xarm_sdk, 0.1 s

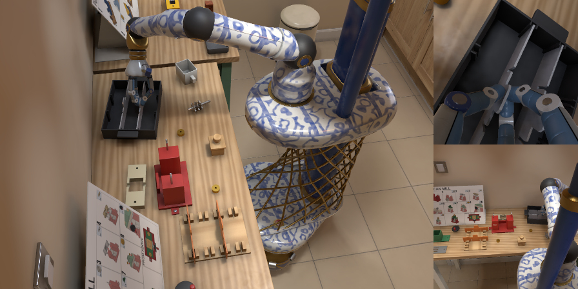R 561 -167 62, 19 52 -83, 95 -32 2, 0, tips 0 -9 146, 5 4 146, -6 4 145. Base. Camera 675 972 1183, -21 -60 -77, -95 33 1
arm.set_servo_cartesian([560.7, -166.9, 62.4, 178.8, -33.7, 71.9])
arm.set_gripper_position(0)
arm.move_thumb(0.0, -9.4, 146.3)
arm.move_index(5.0, 4.2, 145.8)
arm.move_middle(-5.5, 4.1, 144.8)
base.move(0.0, 0.0, 0.0)

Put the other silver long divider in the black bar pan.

arm.set_servo_cartesian([560.9, -166.8, 61.9, 178.8, -33.6, 71.8])
arm.set_gripper_position(10)
arm.move_thumb(0.0, -10.8, 146.0)
arm.move_index(6.3, 5.0, 145.4)
arm.move_middle(-6.9, 4.9, 144.5)
